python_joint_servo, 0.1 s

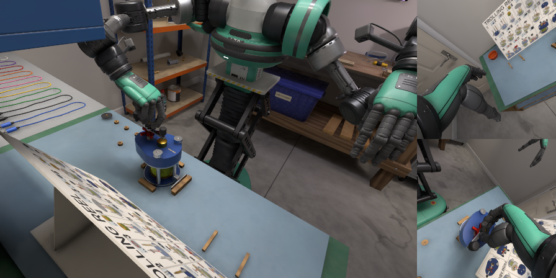R joints 84 25 -81 68 116 -77 -72, 517 -22 191, 0 2 -100, -36 93 2, 14, tips 16 33 124, 23 62 125, 6 63 125, -10 41 57, -22 41 52. L joints 7 50 38 121 61 -103 4, 389 447 307, 0 0 -100, -100 0 0, 96, tips 15 12 123, 21 -106 124, 4 -106 125, -13 -107 122, -28 -104 102. Torso joints 290. Base. Camera 857 358 525, -70 -38 -60, -56 82 12
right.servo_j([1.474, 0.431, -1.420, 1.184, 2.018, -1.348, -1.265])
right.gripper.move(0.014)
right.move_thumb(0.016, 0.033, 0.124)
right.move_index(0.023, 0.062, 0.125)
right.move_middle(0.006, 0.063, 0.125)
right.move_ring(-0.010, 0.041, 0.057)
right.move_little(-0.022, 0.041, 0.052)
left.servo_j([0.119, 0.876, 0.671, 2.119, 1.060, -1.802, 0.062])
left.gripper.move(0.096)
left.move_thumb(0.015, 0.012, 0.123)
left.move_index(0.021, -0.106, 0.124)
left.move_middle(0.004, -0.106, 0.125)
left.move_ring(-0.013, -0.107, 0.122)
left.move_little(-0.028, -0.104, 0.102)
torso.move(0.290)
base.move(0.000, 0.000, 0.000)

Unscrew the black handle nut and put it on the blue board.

right.servo_j([1.479, 0.320, -1.403, 1.013, 2.043, -1.530, -1.503])
right.gripper.move(0.001)
right.move_thumb(0.016, 0.034, 0.124)
right.move_index(0.023, 0.061, 0.125)
right.move_middle(0.007, 0.062, 0.125)
right.move_little(-0.022, 0.040, 0.053)
left.servo_j([0.118, 0.875, 0.673, 2.122, 1.061, -1.804, 0.063])
